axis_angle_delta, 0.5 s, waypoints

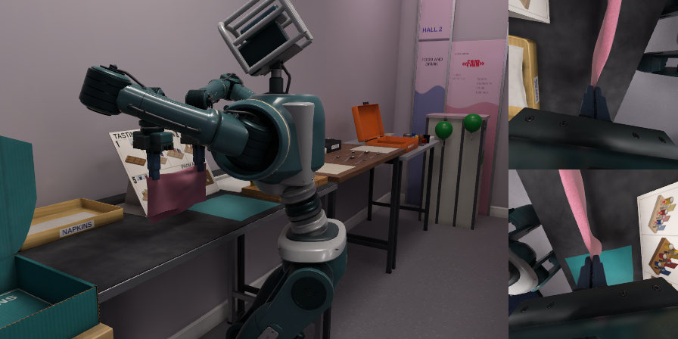R 290 -110 1007, 0 0 -100, 94 -35 0, 2. L 355 68 1015, 0 0 -100, -93 36 0, 2. Base. Camera -184 1163 1263, 22 -96 -19, -97 -23 0

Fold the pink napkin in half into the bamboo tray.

right position: 0.0 0.0 0.0; gripper: 0.0
left position: 0.0 0.0 0.0; gripper: 0.4
base: 0.0 0.0 0.0
